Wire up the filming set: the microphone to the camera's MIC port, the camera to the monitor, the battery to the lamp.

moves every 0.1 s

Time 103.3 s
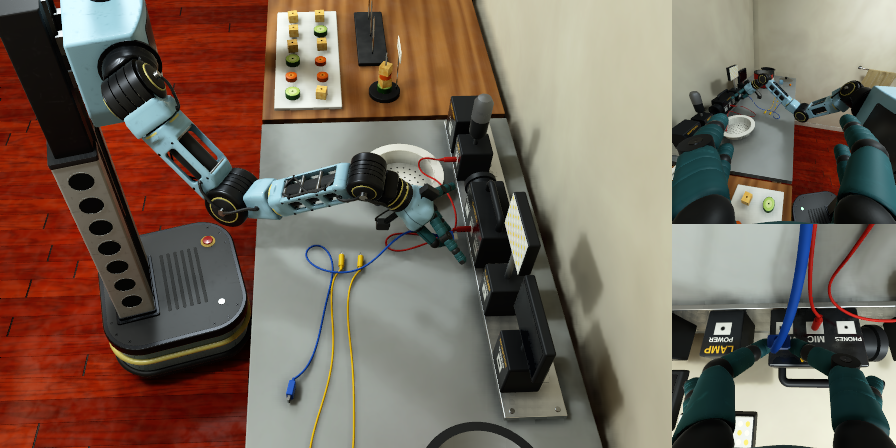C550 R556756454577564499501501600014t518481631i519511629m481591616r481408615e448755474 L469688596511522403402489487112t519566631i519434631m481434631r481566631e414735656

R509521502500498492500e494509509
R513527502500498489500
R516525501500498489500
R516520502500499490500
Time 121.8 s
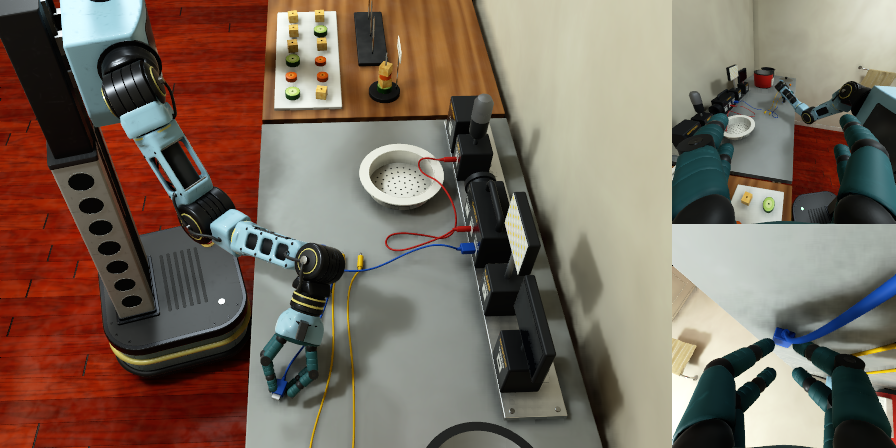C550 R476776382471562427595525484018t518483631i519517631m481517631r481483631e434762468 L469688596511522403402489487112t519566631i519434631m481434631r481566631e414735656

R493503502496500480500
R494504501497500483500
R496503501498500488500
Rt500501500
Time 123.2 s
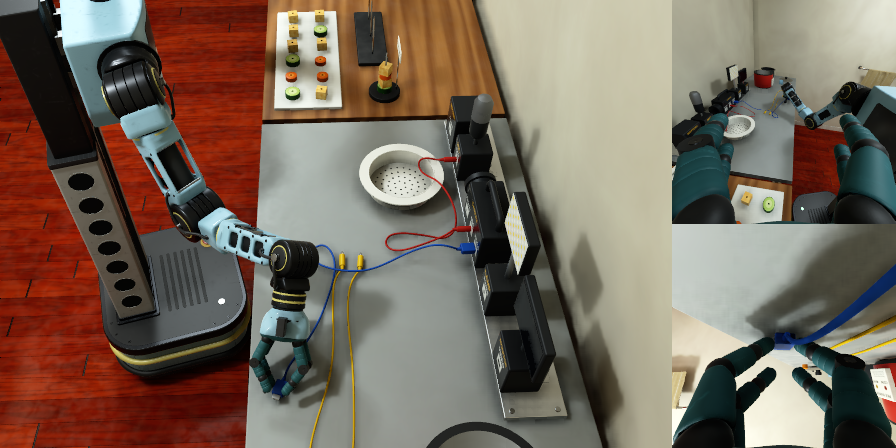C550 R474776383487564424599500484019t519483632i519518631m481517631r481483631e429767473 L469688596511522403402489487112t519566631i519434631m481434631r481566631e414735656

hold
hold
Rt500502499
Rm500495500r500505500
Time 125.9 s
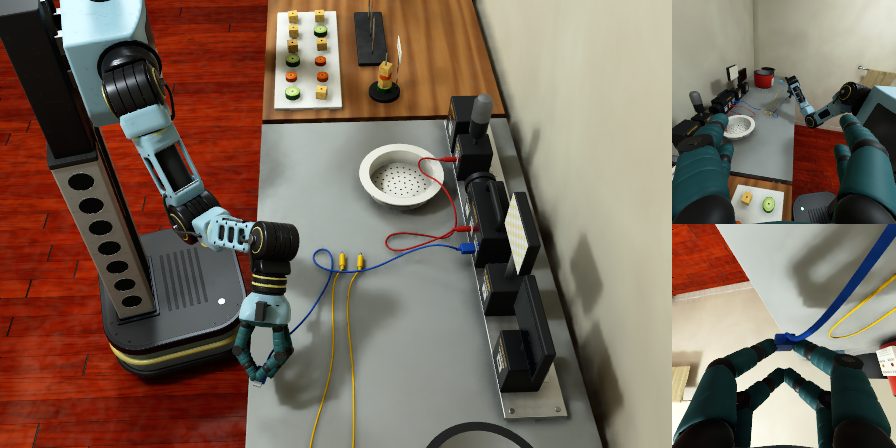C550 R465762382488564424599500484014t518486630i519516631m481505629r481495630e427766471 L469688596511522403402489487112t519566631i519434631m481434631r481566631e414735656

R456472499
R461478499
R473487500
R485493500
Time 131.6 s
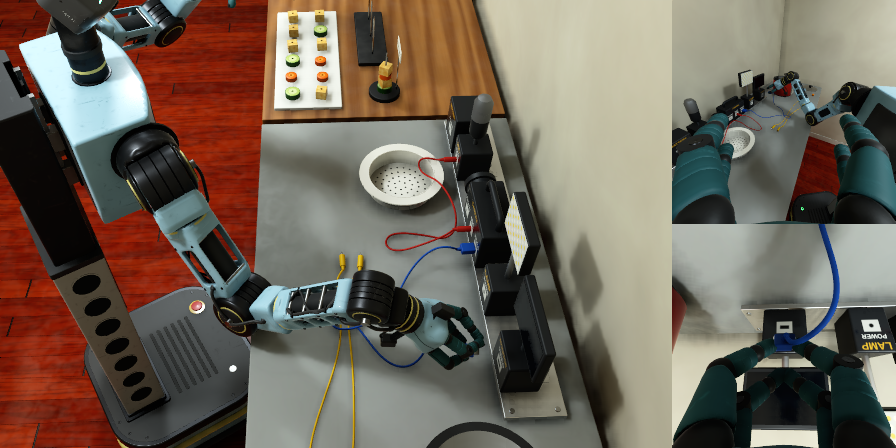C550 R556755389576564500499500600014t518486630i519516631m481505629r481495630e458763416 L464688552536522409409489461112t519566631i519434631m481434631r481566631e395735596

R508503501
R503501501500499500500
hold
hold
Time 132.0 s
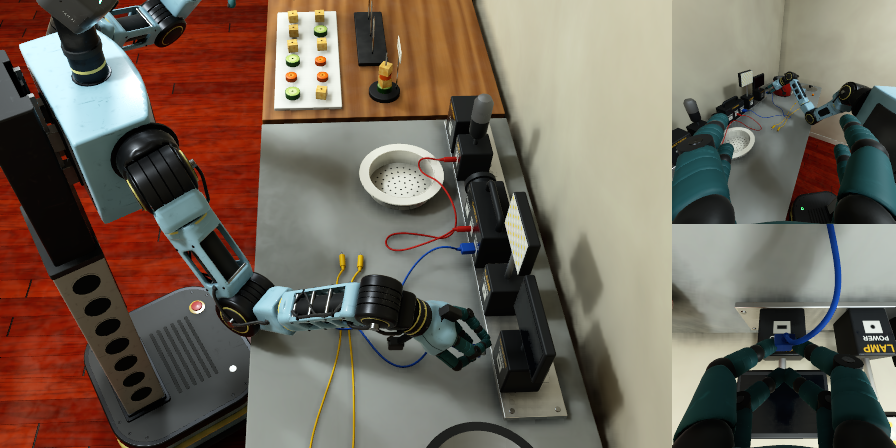C550 R558756390577564502497500600014t518486630i519516631m481505629r481495630e459763416 L464688552536522409409489461112t519566631i519434631m481434631r481566631e395735596

hold
hold
Rt500527487m500495496r500505496
Rm500512502r500488502
Rm500518505r500482505
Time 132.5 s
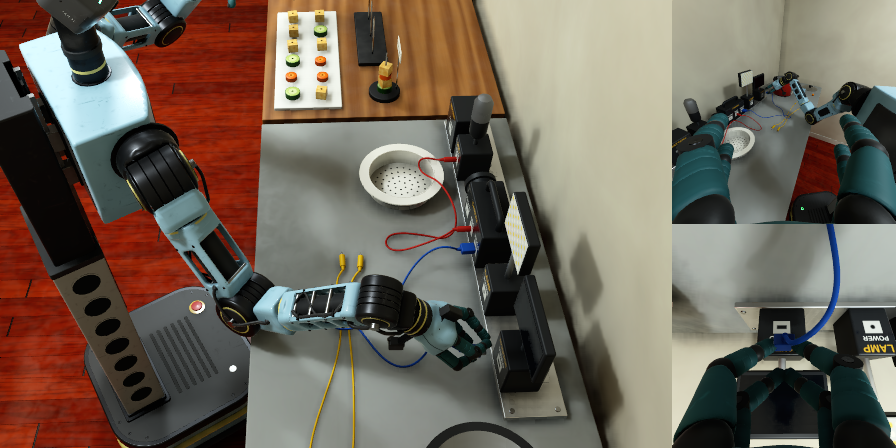C550 R558756390576564502496500600014t518485631i519515630m481507630r481493630e459763416 L464688552536522409409489461112t519566631i519434631m481434631r481566631e395735596

Rm500518505r500482505
Rt500529485m500519503r500481503
Rm500519502r500481502
Ri500459468m500519501r500481501
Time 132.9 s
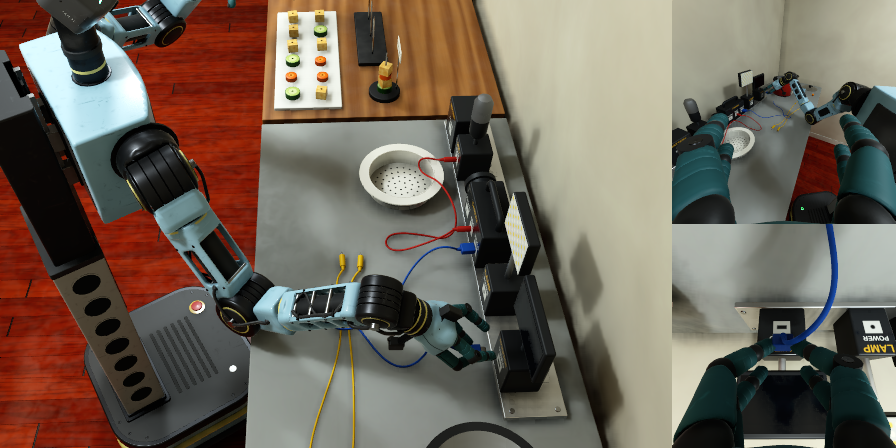C550 R558756390576564502496500600014t518484631i519514630m481530635r481470635e459763416 L464688552536522409409489461112t519566631i519434631m481434631r481566631e395735596

Rm500519499r500481499
Rm500520498r500480498
Rm500519497r500481497
Rm500519495r500481495
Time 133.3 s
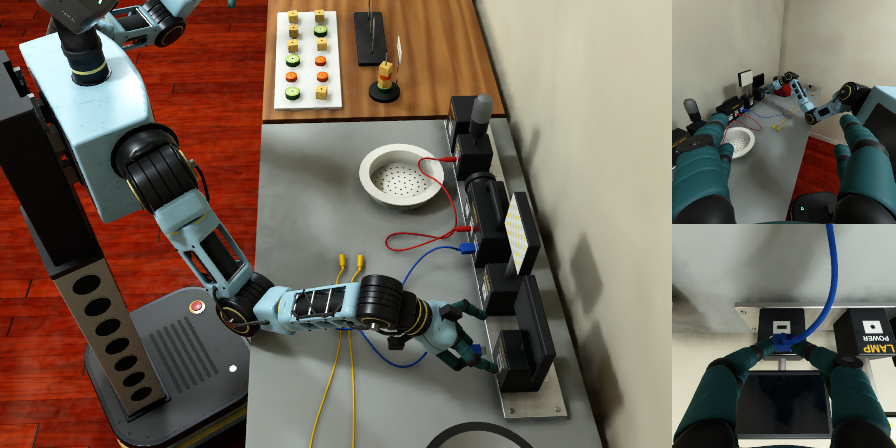C550 R558756390576564502496500600014t518484631i519514630m481553634r481447634e459763416 L464688552536522409409489461112t519566631i519434631m481434631r481566631e395735596

Rm500519494r500481494
hold
hold
R499504500
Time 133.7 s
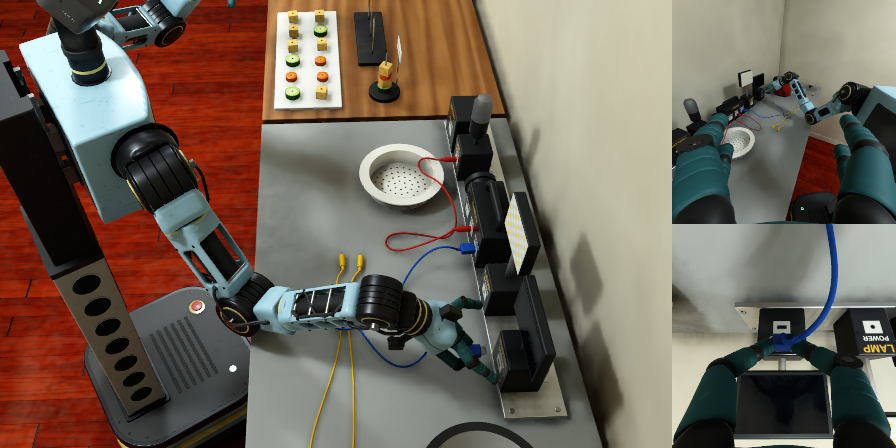C550 R558756390576564502496500600014t518484631i519514630m481570628r481430629e459763416 L464688552536522409409489461112t519566631i519434631m481434631r481566631e395735596

R501511499
R504520499500499500500
R508526499499499500500
R511524499
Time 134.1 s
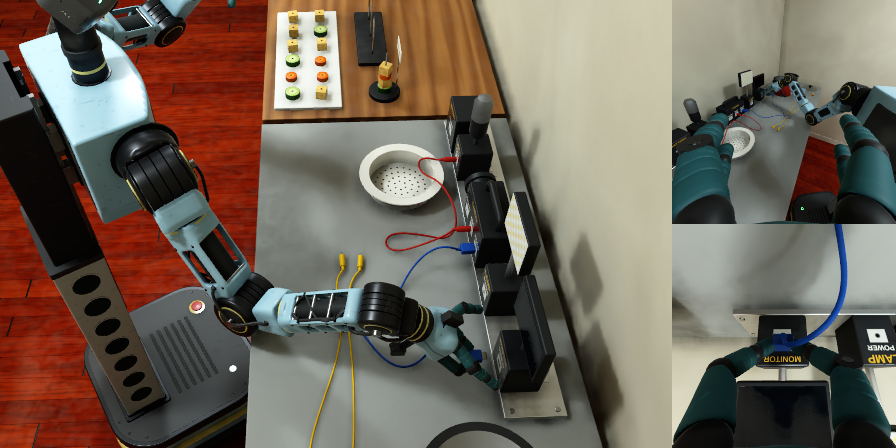C550 R560761390576564503496501600014t518484631i519514630m481571628r481429628e458764416 L464688552536522409409489461112t519566631i519434631m481434631r481566631e395735596

R513519500
R512511500
R511504500
R509500500
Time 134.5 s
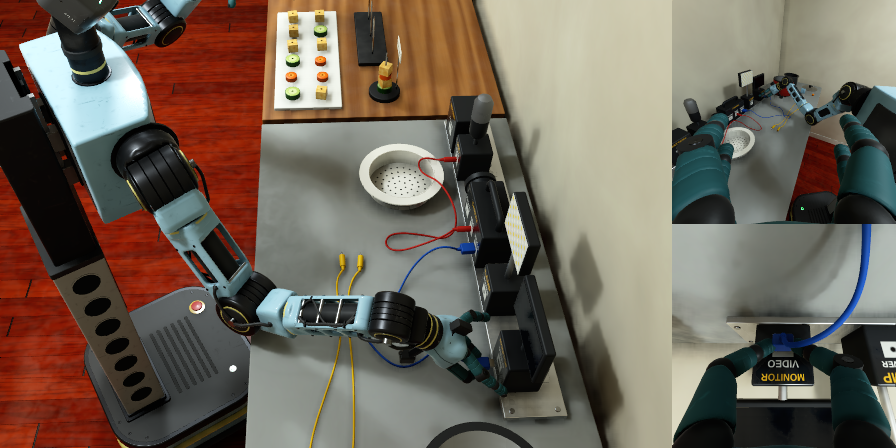C550 R564766389576565503495501600014t518484631i519514630m481571628r481429628e459763417 L464688552536522409409489461112t519566631i519434631m481434631r481566631e395735596

R507499501500500499500e507497503
R505499501500500496500e502501506
R504499501500500492500e498505508
R503499500500500491500e495506508
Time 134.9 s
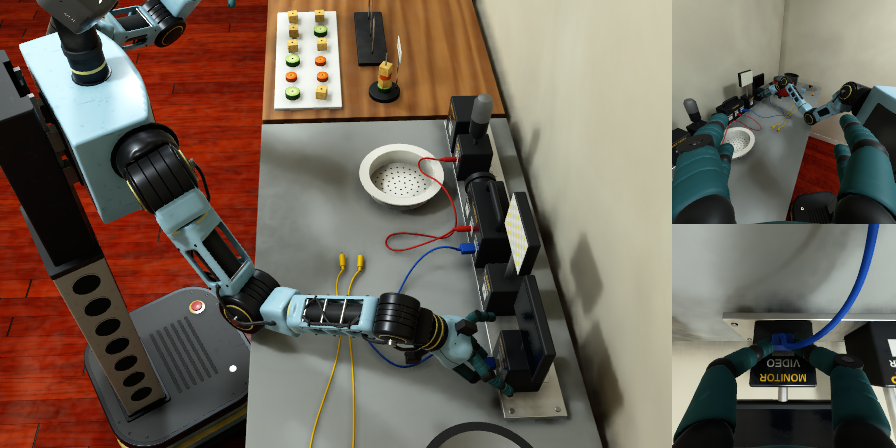C550 R566766390578562503495501600014t518484631i519514630m481571628r481429628e460763418 L464688552536522409409489461112t519566631i519434631m481434631r481566631e395735596

R503499500500500492500
R505500500500500494500
R506500500
hold
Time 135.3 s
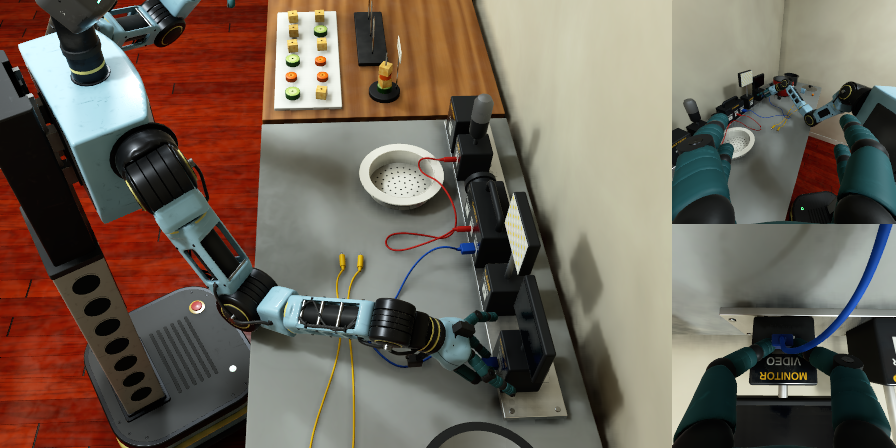C550 R568766390582557503495502600014t518484631i519514630m481571628r481429628e459764419 L463688552536522409409489461112t519566631i519434631m481434631r481566631e395735596

hold
hold
hold
R500499500
R498498500
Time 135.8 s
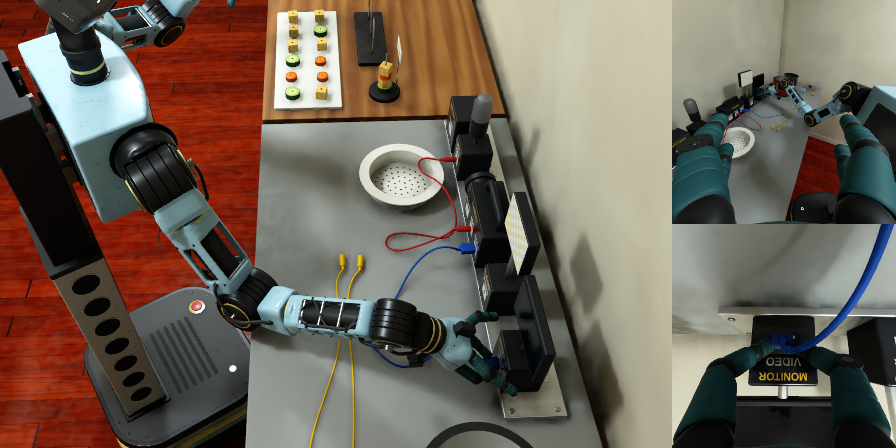C550 R568766390583556503495502600014t518484631i519514630m481571628r481429628e459764419 L463688552536522409409489461112t519566631i519434631m481434631r481566631e395735596

R496498500
R495498500
R495498500
hold
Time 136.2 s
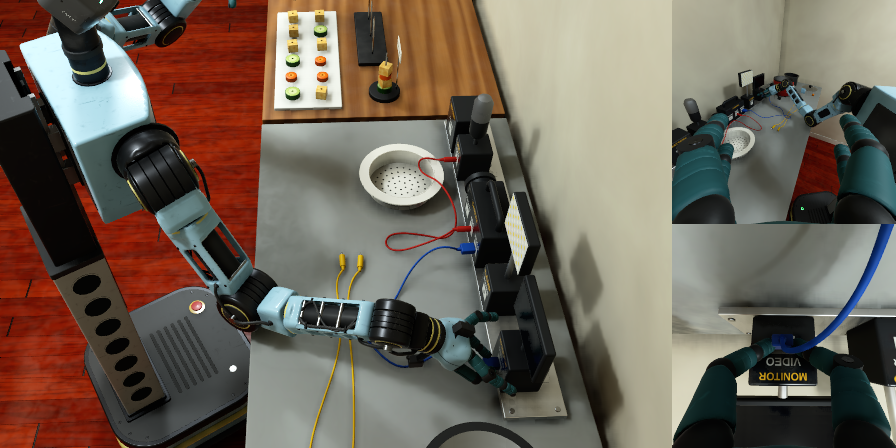C550 R568766390583556503495502600014t518484631i519514630m481571628r481429628e459764419 L464688552536522409409489461112t519566631i519434631m481434631r481566631e395735596

hold
hold
hold
Rt500497499i500492495m500515492r500485491
Rt500483499i500508499
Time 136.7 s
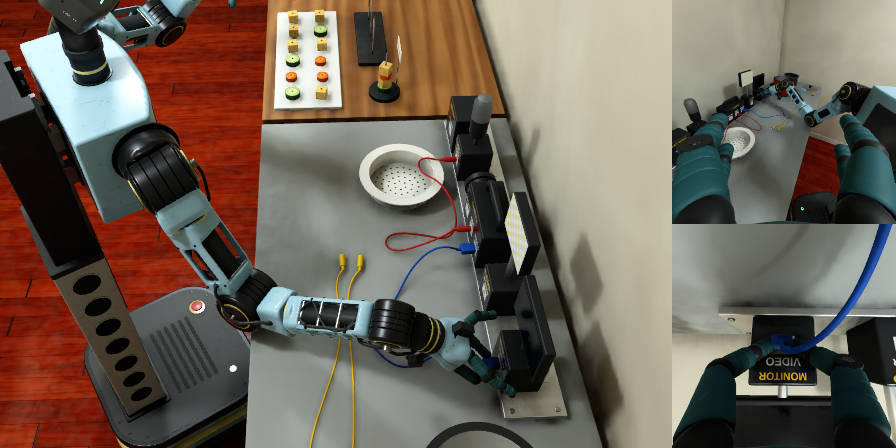C550 R567766390583556503495502600017t518481631i519514629m481578625r481422625e459765419 L464688552536522409409489461112t519566631i519434631m481434631r481566631e395735596

Rt500484498i500507498m500513492r500487492
Rt500485498i500507498m500511492r500491494
Rt500501500i500509500r500493495
R499499501t500507501i500505502r500495496
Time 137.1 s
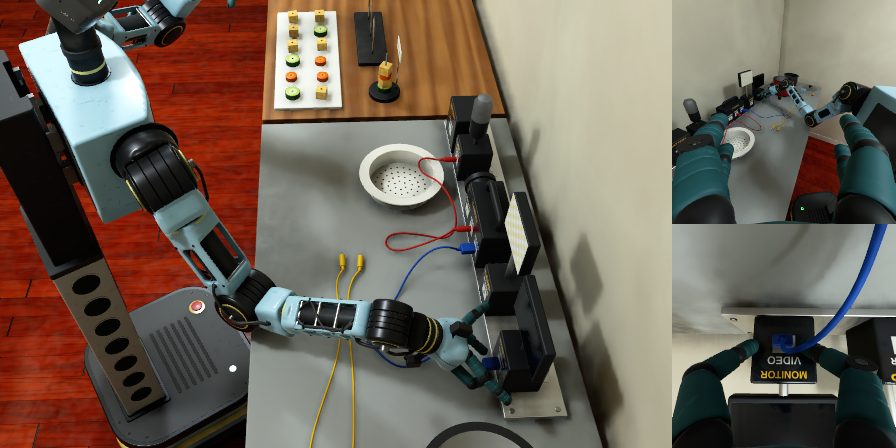C550 R567766389583556503496502600039t518468630i519523628m481592616r481410617e458765419 L464688552536522409409489461112t519566631i519434631m481434631r481566631e395735596

Rt500509502i500502503
hold
hold
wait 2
R498497500
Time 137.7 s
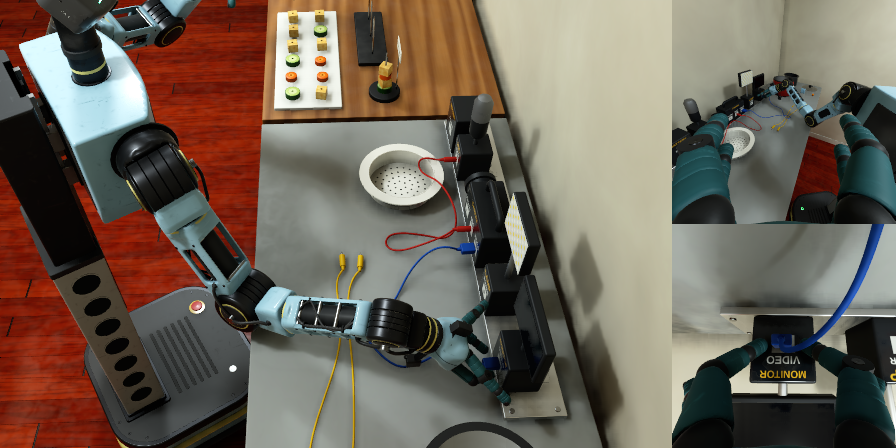C550 R567766390583556503495502600033t518475632i519524631m481593615r481408615e458765419 L464688552536522409409489461112t519566631i519434631m481434631r481566631e395735596

R496494500
R490488500
R483482500
R475475500
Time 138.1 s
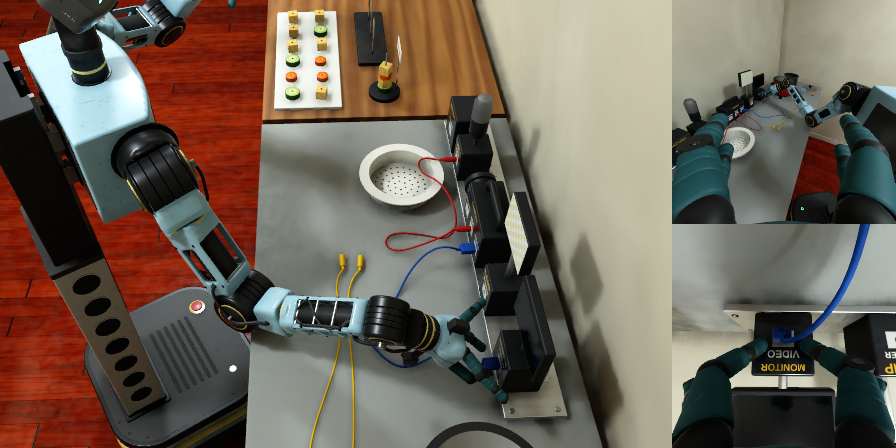C550 R564763390583556503496502600033t518475632i519524631m481592615r481408615e457765419 L464688552536522409409489461112t519566631i519434631m481434631r481566631e395735596

R470470499
R470471499
R475476499e496502498
R483484500
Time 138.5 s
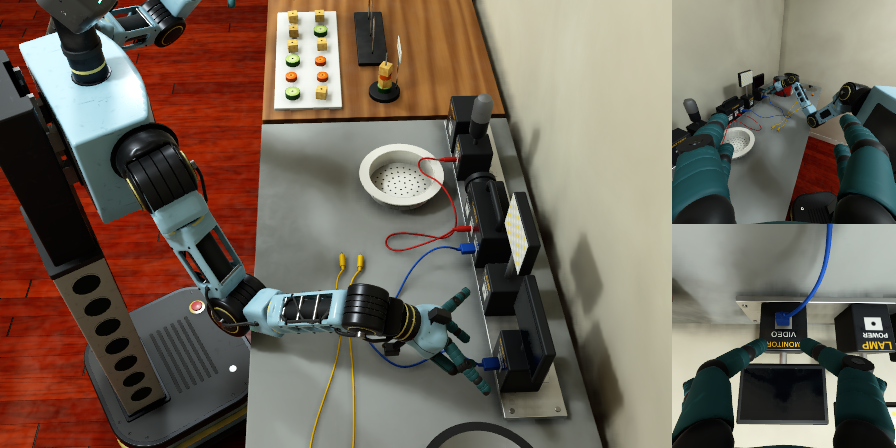C550 R556755389583556503496502600032t518475632i519524631m481592615r481408615e455766418 L464688552536522409409489461112t519566631i519434631m481434631r481566631e395735596

hold
hold
hold
hold
hold
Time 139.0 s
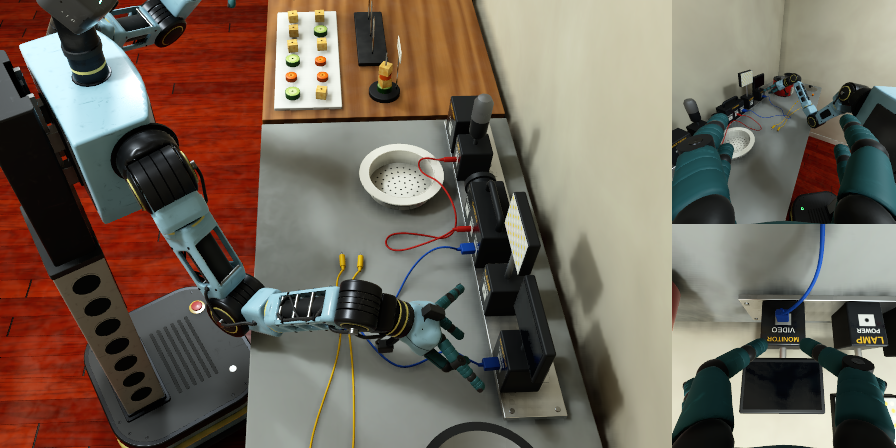C550 R554753389583556503496502600032t518475632i519524631m481592615r481408615e454766418 L464688552536522409409489461112t519566631i519434631m481434631r481566631e395735596

Rt501494501i500506502m500496503r500503503
Rt501484503i500517504m500488509r500512509
Rt500468501i500531502m500483511r500520513
Rt500467498i500532499m500479512r500522512
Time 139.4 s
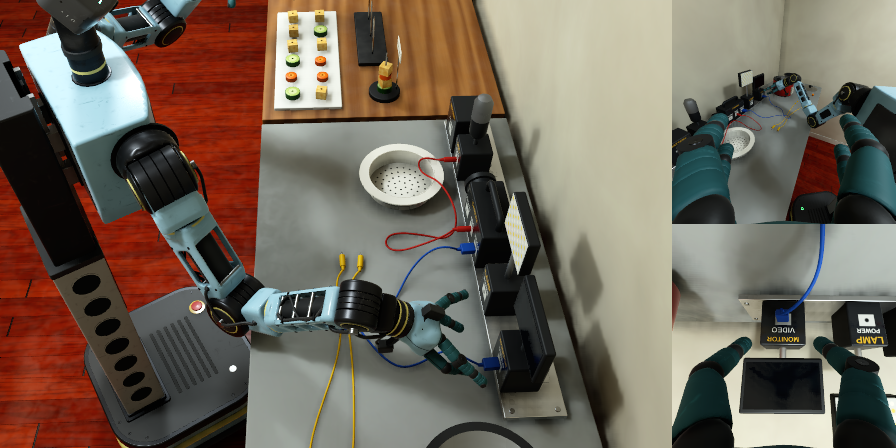C550 R554753389583556503496502600078t519451634i519545634m481580624r481422625e454766418 L464688552536522409409489461112t519566631i519434631m481434631r481566631e395735596

Rt500478497m500483508r500516508
Rt500488497i500516497m500489505
Rt500495499m500495502
hold
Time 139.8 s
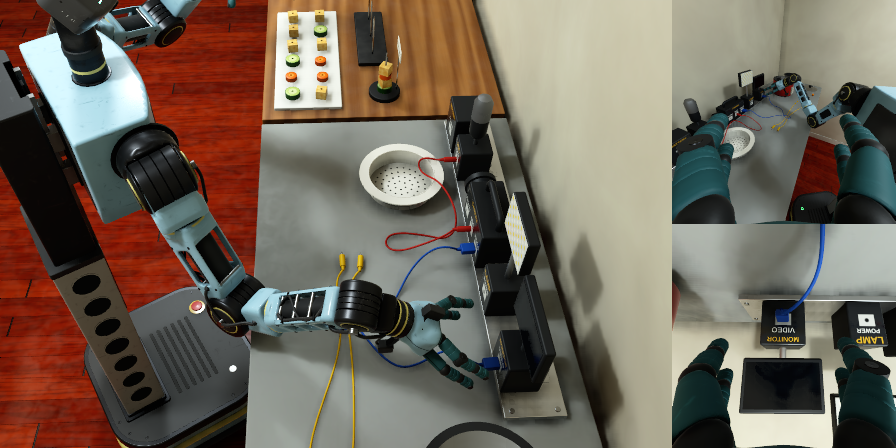C550 R554753389583556503496502600112t519434631i519565631m481567631r481433631e454766418 L464688552536522409409489461112t519566631i519434631m481434631r481566631e395735596

R498499500t500506500i500495499m500492500r500507500
R492497502500498500500t500512500i500489500m500487501r500513501
R485496506499495501500t500512500i500488500m500487500r500513500
R477496514498488502500t500511500i500489500m500488500r500512500
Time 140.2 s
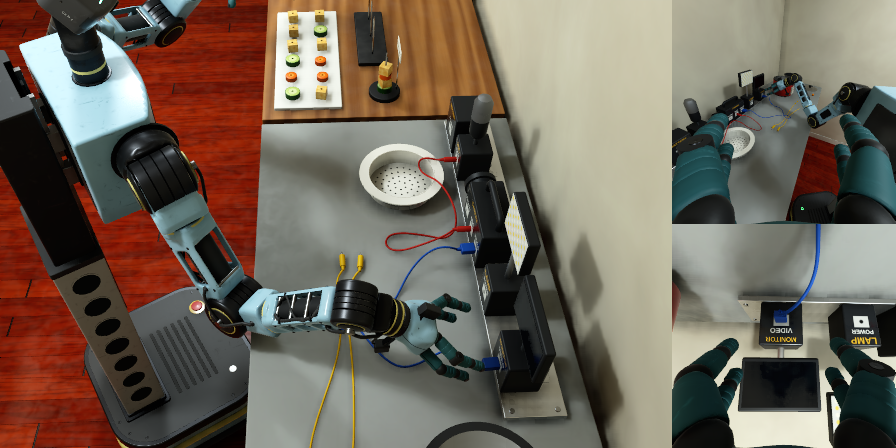C550 R552752390583556505493502600092t519446631i519554631m481554631r481446631e454767418 L464688552536522409409489461112t519566631i519434631m481434631r481566631e395735596

R473496522497482503500t500511500i500489500m500489500r500511500
R471498528497478504500t500511494i500489496m500488493r500511494
R472500531497476504500t500511488i500489490m500488488r500511489
R472501534497475504500t500516483i500485484m500483483r500517483e491501496
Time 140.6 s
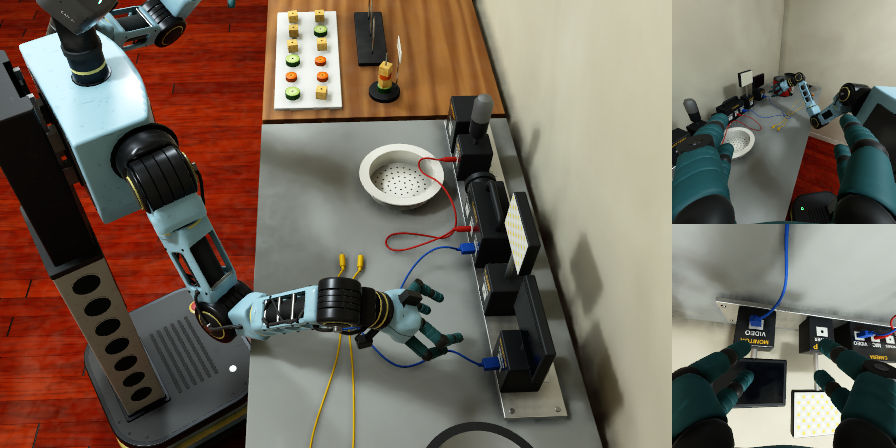C550 R543752399577560521471505595063t519461623i519540626m481539624r481460624e449767415 L464688552536522409409489461112t519566631i519434631m481434631r481566631e395735596

R473502535497474504500t500514486i500485484m500486485r500515485e493500497
R474503536497474504500t500510490i500488488m500490489r500511489e494500497
R475504537496474504500t500508494i500491491m500492493r500508492e491498490
R475505537496474504500t500507497i500492495m500492496r500508496e485495480
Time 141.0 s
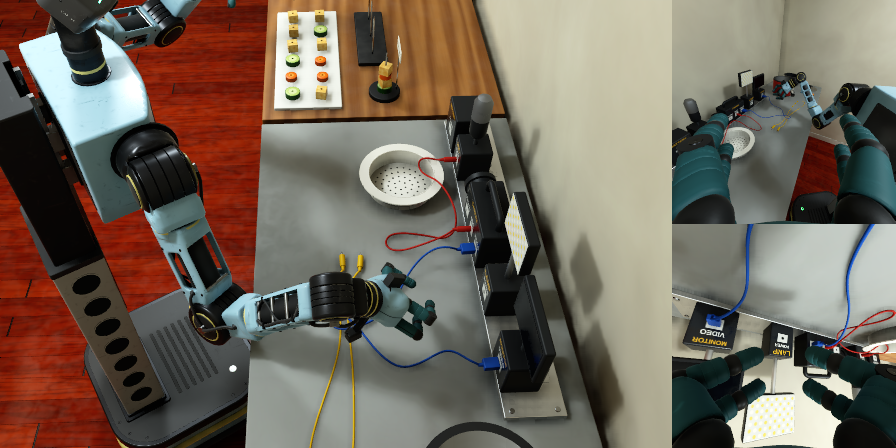C550 R535753410567564538446506584033t519476610i519525611m481525610r481475610e447768414 L464688552536522409409489461112t519566631i519434631m481434631r481566631e395735596

R475505537496474505500t500503499i500493498m500497499r500502498e482492473
R475506537497474505500t500503499i500498499m500496499r500504499e484490473
R475507537497474505500i500498498r500503498e486488473
R476508537497474505500t500505497i500494496m500492496r500508496e489487475
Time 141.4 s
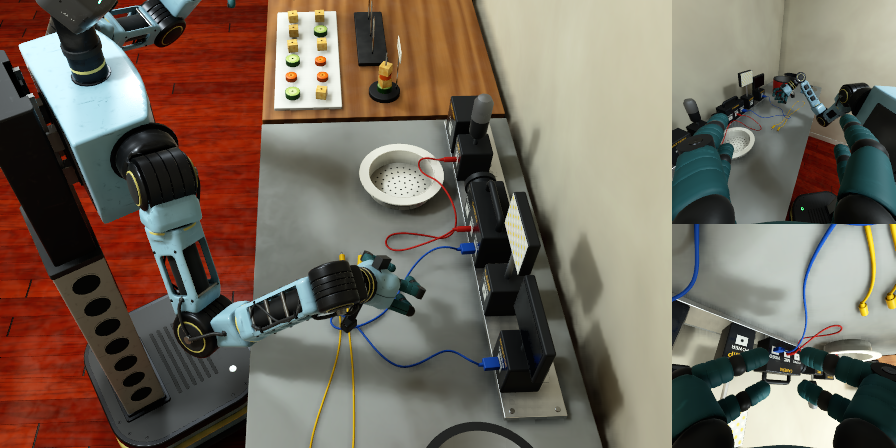C550 R527755422551569551425506566024t519480608i519521608m481520609r481480608e441765406 L464688552536522409409489461112t519566631i519434631m481434631r481566631e395735596

R476509537497474505500t500502500i500496499m500497499r500503499e490485475
R476510537497474504500t500499501i500500501m500501501r500500501e495487480
R477511537497474504500e498485480
R477512536497474504500e501484480
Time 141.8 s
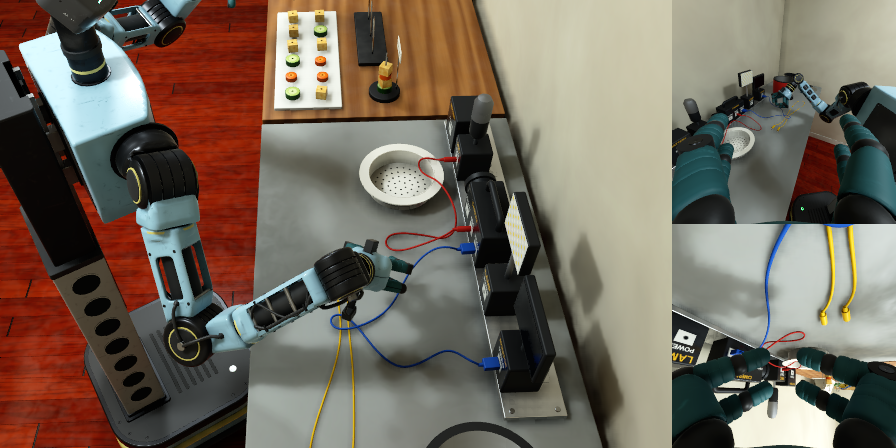C550 R520758434532573560410505543022t519480609i519519608m481519609r481481608e439761399 L464688552536522409409489461112t519566631i519434631m481434631r481566631e395735596

R478514535497475505500r500499501e505486484
R480516533497476505500e508489489
R482517530498477504500
R486517523498483503500
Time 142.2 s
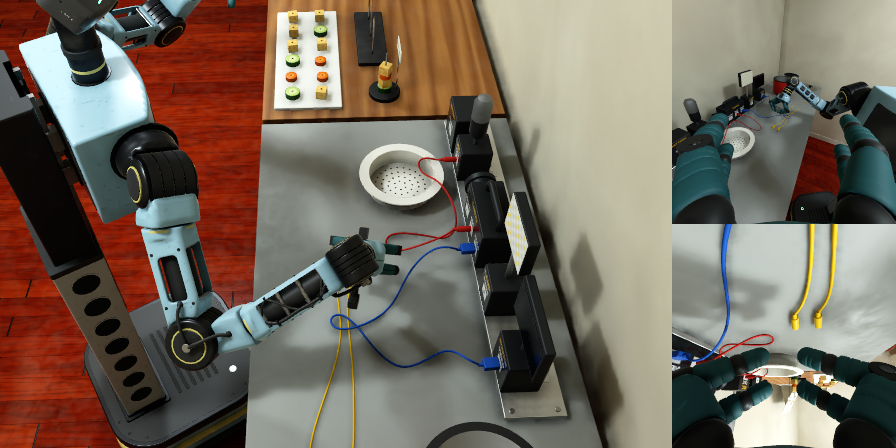C550 R514764444513576564402501518023t519480609i519519609m481520609r481481609e441757395 L464688552536522409409489461112t519566631i519434631m481434631r481566631e395735596

R491515516499489502500
R494511509500494501500
hold
hold
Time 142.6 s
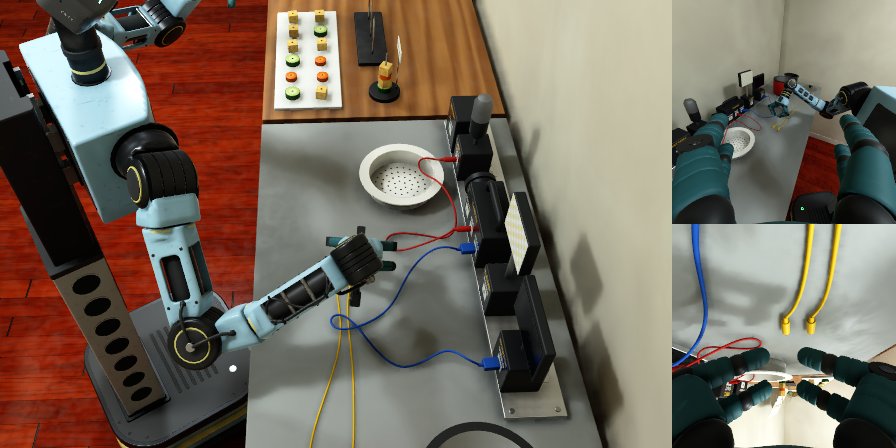C550 R512767447507576564401500511023t519480609i519519609m481520609r481481609e441757395 L464688552536522409409489461112t519566631i519434631m481434631r481566631e395735596

hold
hold
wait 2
R500503505
R501507511501499500500
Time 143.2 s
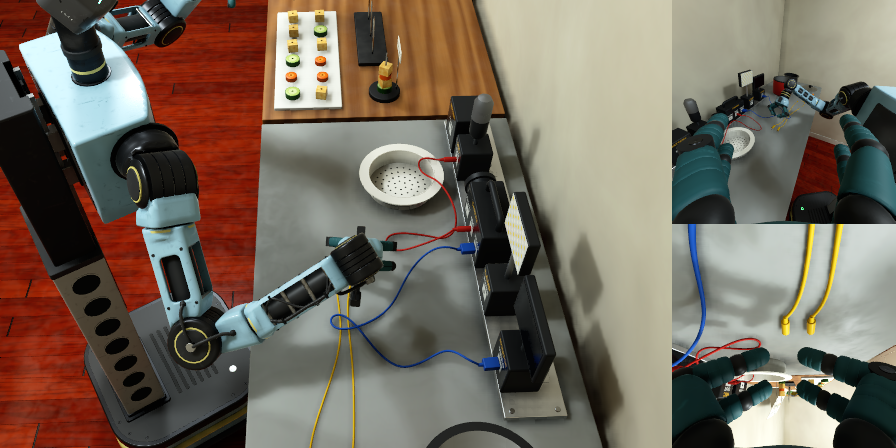C550 R512768448507576564401500511023t519480609i519519609m481520609r481481609e441757395 L464688552536522409409489461112t519566631i519434631m481434631r481566631e395735596

R502515519503498499500
R503521524505498499500
R503524524505498499500
R502524520505499499500
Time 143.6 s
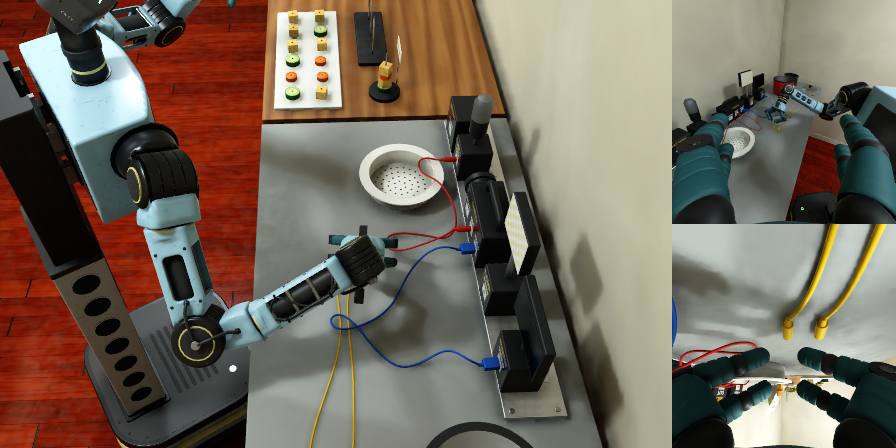C550 R513774455506573568400500508023t519480609i519519609m481520609r481481609e441759398 L464688552536522409409489461112t519566631i519434631m481434631r481566631e395735596

R500520513504499499500
R500515507
R500510503
R500506501501500500500
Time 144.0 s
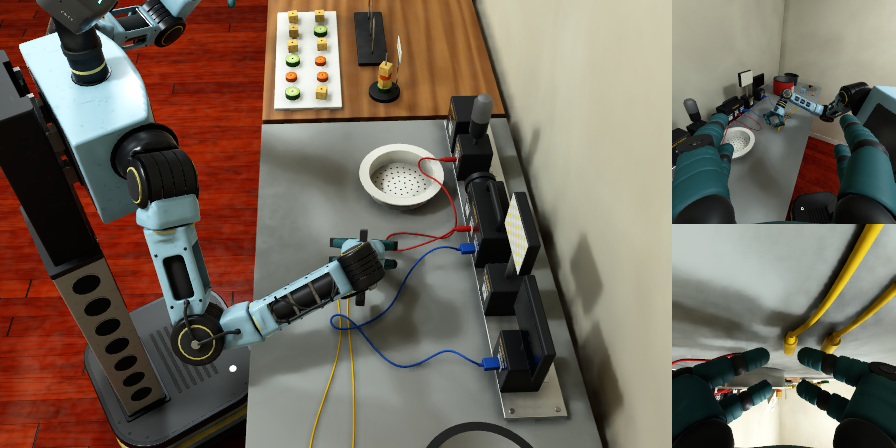C550 R514779458506571570400500508023t519480609i519519609m481520609r481481609e440761400 L464688552536522409409489461112t519566631i519434631m481434631r481566631e395735596

R502503500
R505501500
R507500500
R507499500
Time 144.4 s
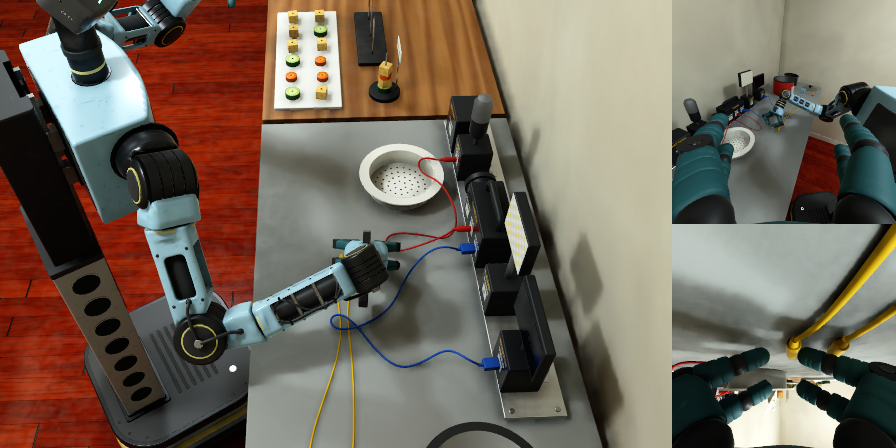C550 R515780458505571570400500508023t519480609i519519609m481520609r481481609e441761400 L464688552536522409409489461112t519566631i519434631m481434631r481566631e395735596

R506499499
R506499499
R506499499
R505498499
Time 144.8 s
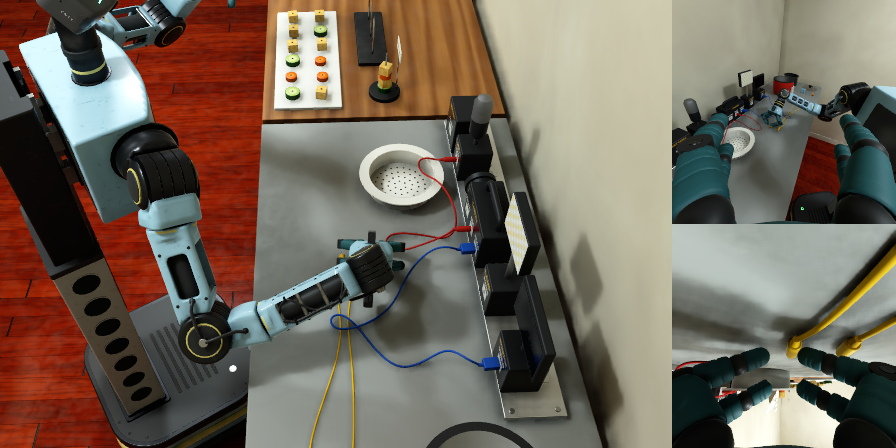C550 R518780458505571570400500508023t519480609i519519609m481520609r481481609e443760400 L464688552536522409409489461112t519566631i519434631m481434631r481566631e395735596

R503494499499500500500
R500489497498500500500
R496481493496500500500
R493475487495500500500
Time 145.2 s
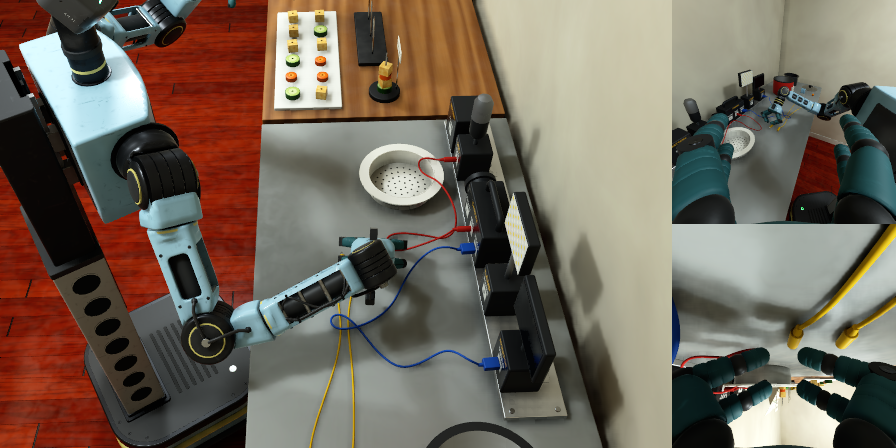C550 R518776456505573568400500508023t519480609i519519609m481520609r481481609e445759399 L464688552536522409409489461112t519566631i519434631m481434631r481566631e395735596

R490473482495500500500
R489475481495500500500
R491480483
R493486487497499500500
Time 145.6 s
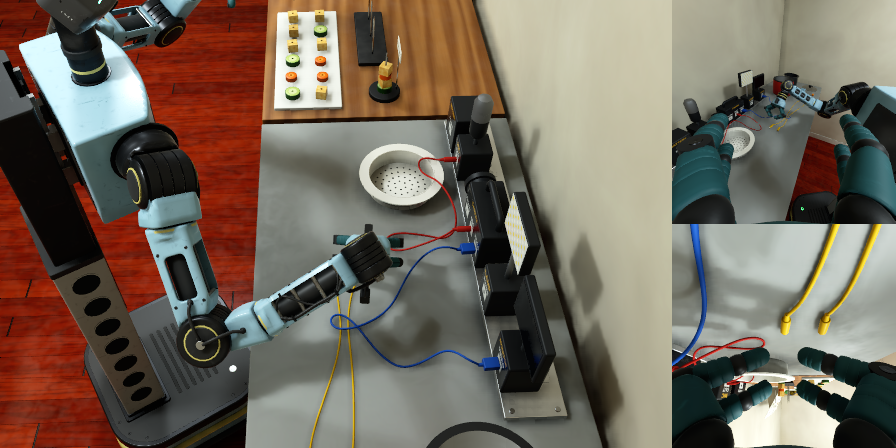C550 R515769450506576565400501508023t519480609i519519609m481520609r481481609e445757396 L464688552536522409409489461112t519566631i519434631m481434631r481566631e395735596

R495492492
hold
hold
hold
hold
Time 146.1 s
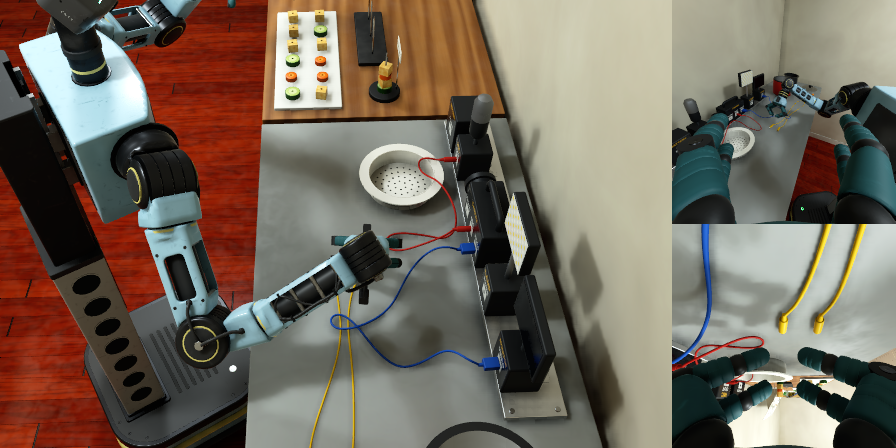C550 R515767449505577564400500507023t519480609i519519609m481520609r481481609e445756395 L464688552536522409409489461112t519566631i519434631m481434631r481566631e395735596

hold
R499499500
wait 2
R499507505503502500500
R500516510507503500500
R501526513512505499500
R502532513514506498500
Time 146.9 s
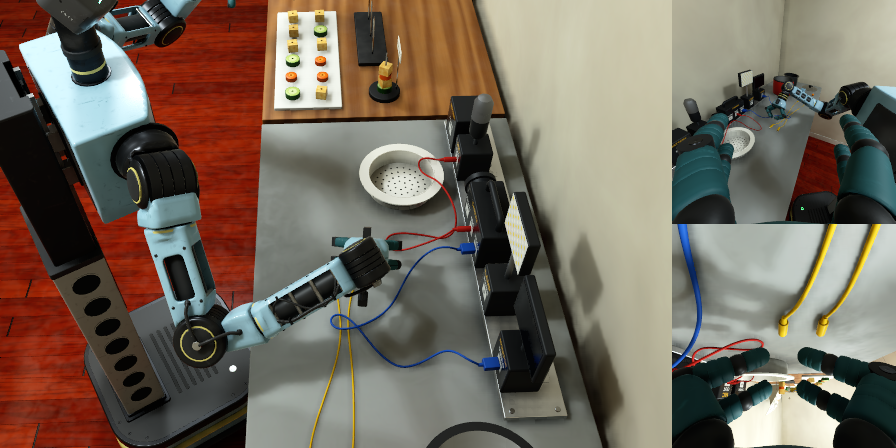C550 R515771451507573568400500510023t519480609i519519609m481520609r481481609e442758397 L464688552536522409409489461112t519566631i519434631m481434631r481566631e395735596

R501530509512505498500
R500524506508504499500
R499514503
R499507501
